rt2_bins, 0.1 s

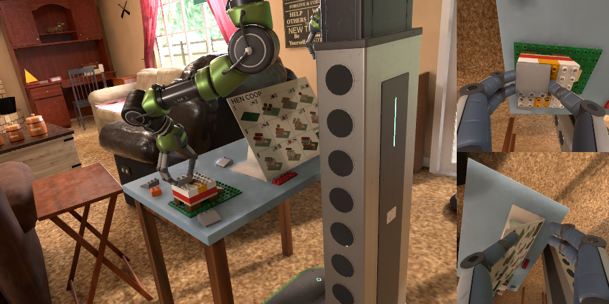R 300 -420 341, 0 0 -100, -86 -50 0, 42, tips 0 -30 145, 12 30 146, -12 29 147. L 293 298 91, -8 -3 -100, -3 -100 3, 41, tips 0 28 144, 12 -30 146, -12 -29 146. Base. Camera -513 735 462, 75 -58 -33, -64 -76 -13

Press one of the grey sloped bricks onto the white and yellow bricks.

0 128 128 128 128 128 128 169 128 128 128 128 128 128 128 128 128 129 128 130 128 128 128 202 128 133 131 128 123 130 128 123 130 128 128 128
